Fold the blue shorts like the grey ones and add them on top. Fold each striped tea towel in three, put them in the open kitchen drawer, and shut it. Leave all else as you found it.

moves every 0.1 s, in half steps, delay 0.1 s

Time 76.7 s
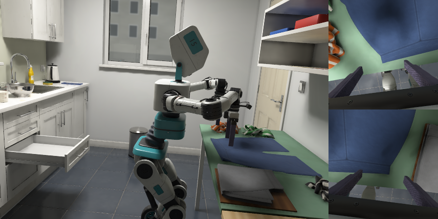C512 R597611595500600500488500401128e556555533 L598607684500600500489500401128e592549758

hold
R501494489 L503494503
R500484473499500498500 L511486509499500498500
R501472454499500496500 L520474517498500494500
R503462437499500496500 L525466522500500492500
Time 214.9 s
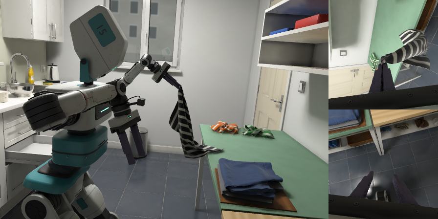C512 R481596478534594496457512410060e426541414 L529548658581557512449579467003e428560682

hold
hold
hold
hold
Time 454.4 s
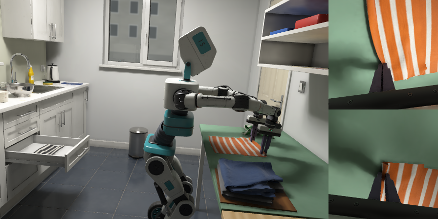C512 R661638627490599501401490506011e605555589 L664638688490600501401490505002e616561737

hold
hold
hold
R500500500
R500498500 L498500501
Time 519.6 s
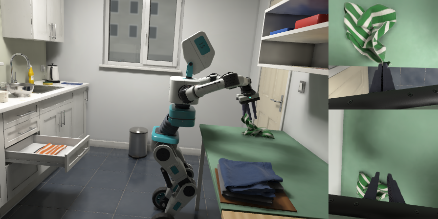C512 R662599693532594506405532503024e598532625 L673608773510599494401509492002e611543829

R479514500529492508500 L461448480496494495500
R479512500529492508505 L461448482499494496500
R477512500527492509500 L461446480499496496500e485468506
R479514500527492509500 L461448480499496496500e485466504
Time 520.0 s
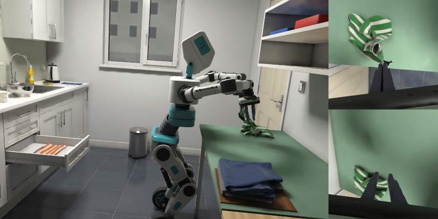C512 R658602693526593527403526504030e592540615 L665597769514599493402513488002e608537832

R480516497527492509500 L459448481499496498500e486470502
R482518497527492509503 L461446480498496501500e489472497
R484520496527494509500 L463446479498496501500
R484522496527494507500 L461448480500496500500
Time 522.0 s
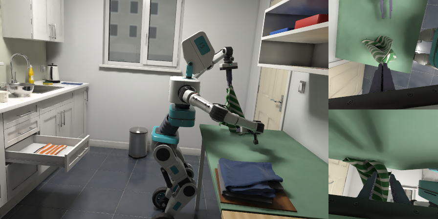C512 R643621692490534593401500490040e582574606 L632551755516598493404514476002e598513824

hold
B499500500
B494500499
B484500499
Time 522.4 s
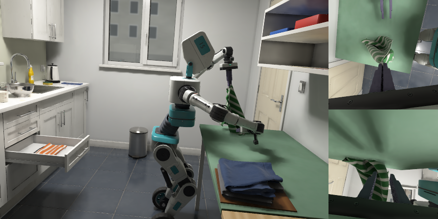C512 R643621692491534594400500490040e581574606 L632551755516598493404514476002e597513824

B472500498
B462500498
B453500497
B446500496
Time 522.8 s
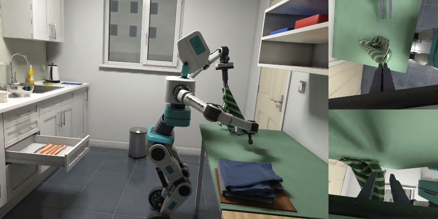C512 R629621692491534594400500491040e564574606 L619551755516599493404514477002e582513824

B440500496
B436500496
B434501495
B434501495
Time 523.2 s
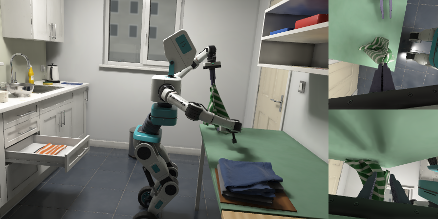C512 R602621691492534594400500492040e535574606 L592551754516599493403514478002e556513824

B435500496
B438500496
B443500496
B450500496
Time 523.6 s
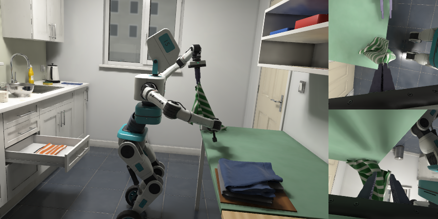C512 R573621691494534594400500493040e506574607 L564551754516598493403514479002e530513825

B458500497
B468500498
B478500499
B488500499
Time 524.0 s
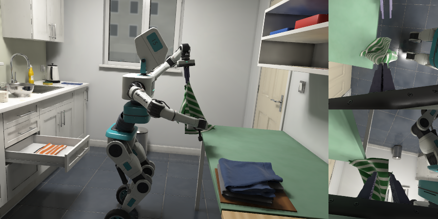C512 R556620691495534594400500494040e490574608 L547550754516598493403514480002e515513825

hold
hold
L502500499
hold
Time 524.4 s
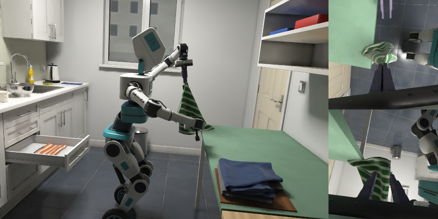C512 R554621691495534594400500494040e489574608 L546551754516598493403514480002e515513825

hold
hold
hold
hold
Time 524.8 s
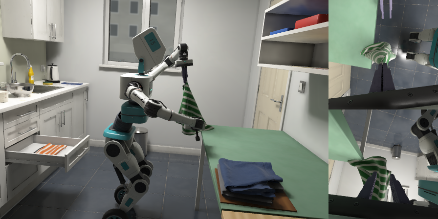C512 R554621691495534594400500494040e489574608 L546551754516598493403514480002e515513825

hold
hold
hold
hold
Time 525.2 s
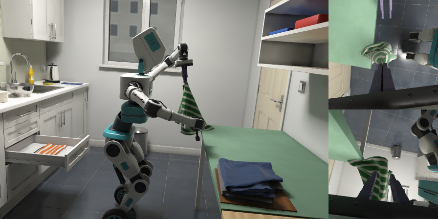C512 R554621691495534594400500494040e489574608 L546551754516598493403514480002e514513825

hold
hold
hold
hold
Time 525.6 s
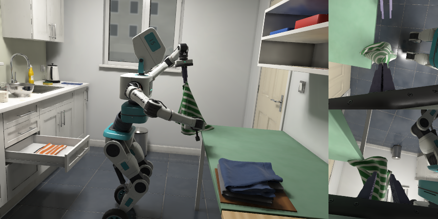C512 R554621691495534594400500494040e489574608 L546551754516598493403514480002e514513825

hold
hold
hold
hold
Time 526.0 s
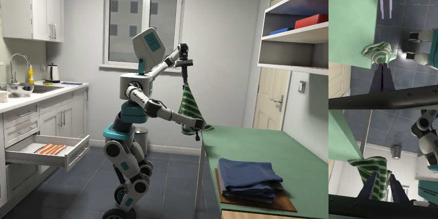C512 R554621691495534594400500494040e489574608 L546551754516598493403514480002e514513825

hold
hold
hold
hold
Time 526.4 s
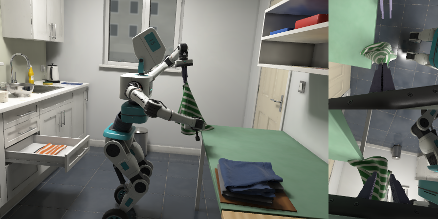C512 R554621691495534594400500494040e489574608 L546551754516598493403514480002e514513825

hold
hold
hold
hold
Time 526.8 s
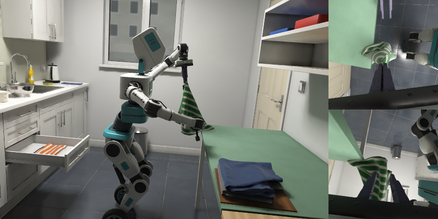C512 R554621691495534594400500494040e489574608 L546551754516598493403514480002e514513825

hold
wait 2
B497500500
B485500500
B469500500
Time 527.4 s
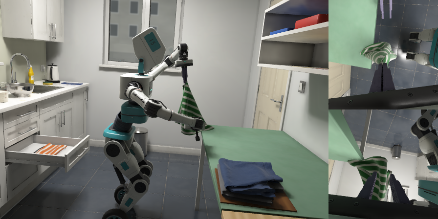C512 R553621691494534594400500494040e487574608 L545551754516599493403514480002e512513825

B457500500
B454500500
B460500500
B474500500
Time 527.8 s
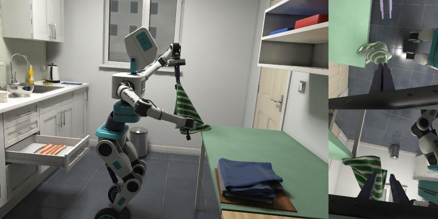C512 R535620693495534594400500494040e469574609 L527550756516598493403514480002e494513827

B490500500
hold
hold
hold
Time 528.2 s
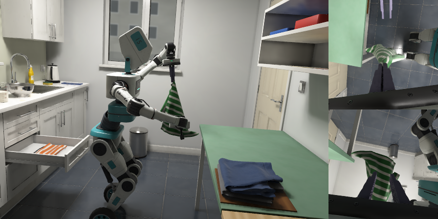C512 R531621693495534594400500494040e466574609 L523551756516598493403514480002e491513827

hold
hold
hold
hold
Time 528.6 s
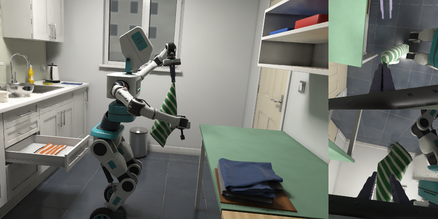C512 R531621693495534594400500494040e466574609 L523551756516598493403514480002e491513827

hold
hold
hold
hold
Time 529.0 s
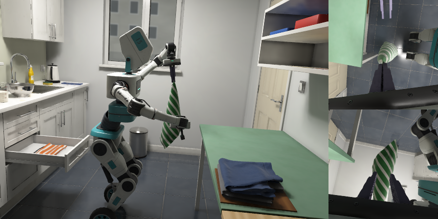C512 R531621693495534594400500494040e466574609 L523551756516598493403514480002e491513827

hold
hold
hold
hold
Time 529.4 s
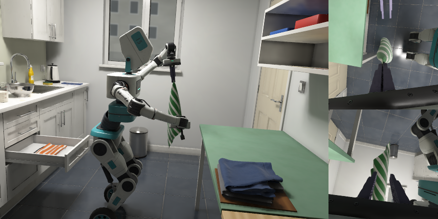C512 R531621693495534594400500494040e466574609 L523551756516598493403514480002e491513827

hold
hold
hold
hold
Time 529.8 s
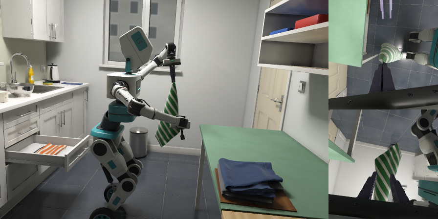C512 R531621693495534594400500494040e466574609 L523551756516598493403514480002e491513827

hold
hold
hold
hold
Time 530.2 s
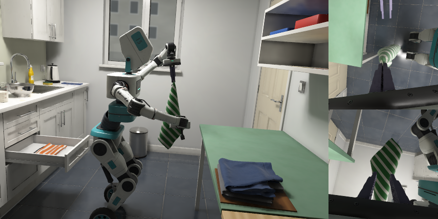C512 R531621693495534594400500494040e466574609 L523551756516598493403514480002e491513827

hold
hold
hold
hold
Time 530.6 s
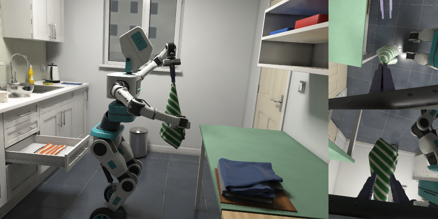C512 R531621693495534594400500494040e466574609 L523551756516598493403514480002e491513827

hold
hold
hold
hold
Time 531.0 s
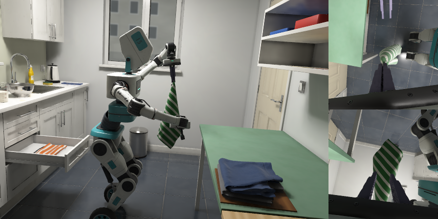C512 R531621693495534594400500494040e466574609 L523551756516598493403514480002e491513827

hold
hold
hold
hold
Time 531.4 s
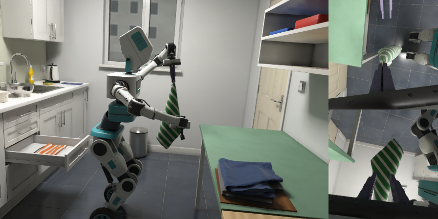C512 R531621693495534594400500494040e466574609 L523551756516598493403514480002e491513827

hold
hold
hold
hold
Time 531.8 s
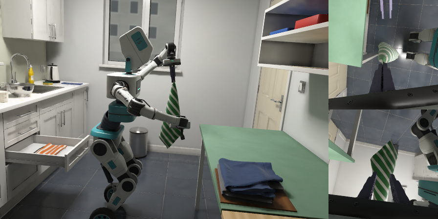C512 R531621693495534594400500494040e466574609 L523551756516598493403514480002e491513827

hold
hold
hold
hold
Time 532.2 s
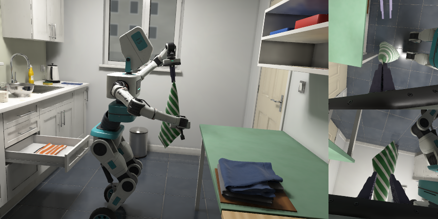C512 R531621693495534594400500494040e466574609 L523551756516598493403514480002e491513827

hold
hold
hold
hold
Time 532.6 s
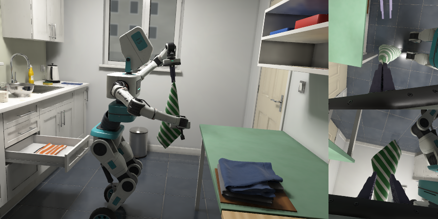C512 R531621693495534594400500494040e466574609 L523551756516598493403514480002e491513827

hold
hold
hold
hold
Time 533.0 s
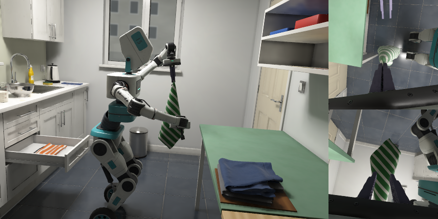C512 R531621693495534594400500494040e466574609 L523551756516598493403514480002e491513827

hold
hold
hold
hold
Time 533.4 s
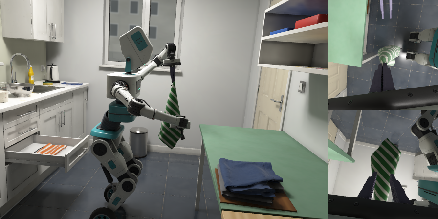C512 R531621693495534594400500494040e466574609 L523551756516598493403514480002e491513827

hold
hold
hold
hold
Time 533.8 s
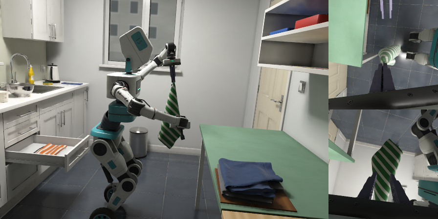C512 R531621693495534594400500494040e466574609 L523551756516598493403514480002e491513827

hold
hold
hold
hold
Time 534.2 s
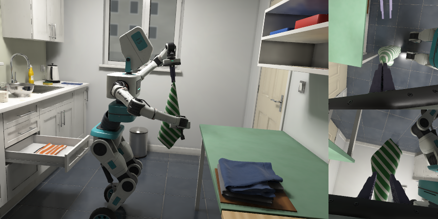C512 R531621693495534594400500494040e466574609 L523551756516598493403514480002e491513827

hold
hold
hold
hold
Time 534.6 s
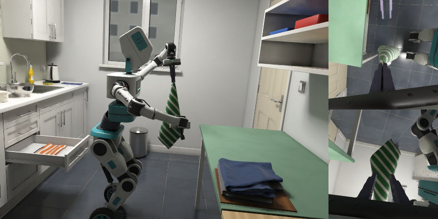C512 R531621693495534594400500494040e466574609 L523551756516598493403514480002e491513827

hold
hold
hold
hold
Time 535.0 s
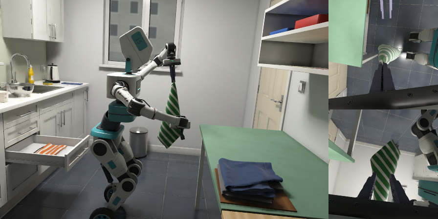C512 R531621693495534594400500494040e466574609 L523551756516598493403514480002e491513827

hold
hold
hold
R499496502500502508500 L500500500500492500500
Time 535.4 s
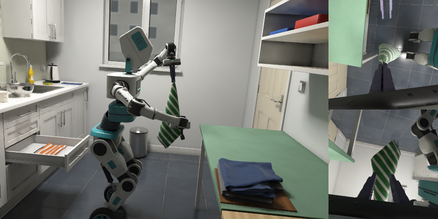C512 R531621693495534594400500494040e466574609 L523551756516598493403514480002e491513827

R499490502503506516500 L502502499500486500500
R497486505505510524500 L504502499498478501500
R498482507504512530500 L504502499499472502500
R498480509505512532500 L503502497499470502500
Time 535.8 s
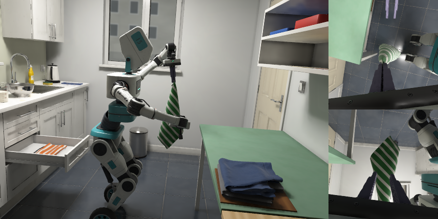C512 R530618694495531595401483501040e465574609 L523551756516599495407513465002e491513826

R498480507505512532500 L503502497500470500500
R498482507505512532500 L504502499500470500500
R498482507505512532500 L504502499498470501500
R498480507505512532500 L504502499499470502500e493488492
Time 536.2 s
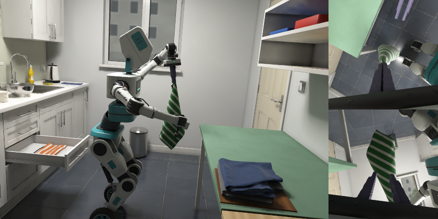C512 R530614695497527596409459508040e464573608 L524552755516599498417512445002e491511824

R498480507505512532500 L504502499499470502500
R500480506505512532500 L501502498498470501500
R498482509505512532500 L504504499498470501500
R498482509506512534500 L504502499498470501500
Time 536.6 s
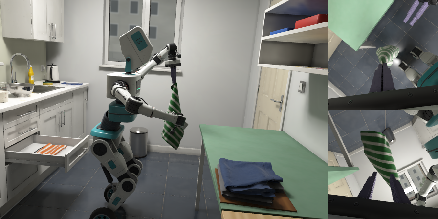C512 R530609697500523597423438514040e463571607 L525552755515599500432511427002e490509822

R498482509506512534500 L503502497499470502500
R499480511505510532500e499488498 L503502497501472502500
R498480513507508531500e502490499 L504504499500472500500
R498480515508508533500e502490499 L504502499498470501500
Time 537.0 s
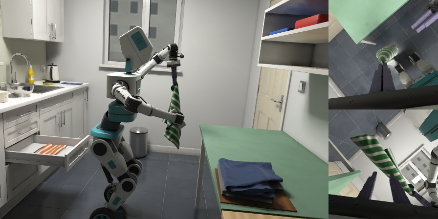C512 R529605700502519598442420516040e462569606 L526553755514599503450510414002e490508819

R498482513508508533500e498496499 L504502499498470501500
R499480513508508533500e498496499 L504502499498470501500
R499482513508508533500 L503504497498470501500
R499480513508508533500 L503504497498470501500
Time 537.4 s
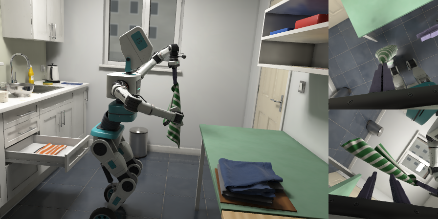C512 R529601702504514599465407514040e462568606 L526554754512599505471508405002e489507818

R498480513508508533500 L504502499498470501500e493492490
R498482513507508531500 L504502499498470501500
R499480513508508533500 L504502499498470501500
R499480513508506533500 L504502499500470500500
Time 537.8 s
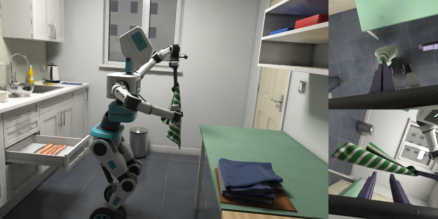C512 R529597705507510599491401511040e460567606 L527554754510599506493507400002e488505815

R498482515508506533500 L503502497500470500500
R498482515508506533500 L501504498498470501500
R498480515509504533500 L504504499498470499500
R499480517509504533500 L504502499498470499500
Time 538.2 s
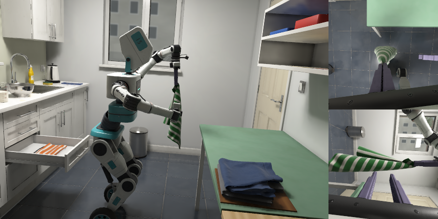C512 R528593709509506599516401504040e460566605 L528555754509599507516506401002e488505814

R499480519509504533497e507490502 L504502499498470501500e495490489
R499480517509504533500 L504502499498470501500
R499480517509502533500 L503502497498470501500
R499482517509504533500 L503502497498468501500
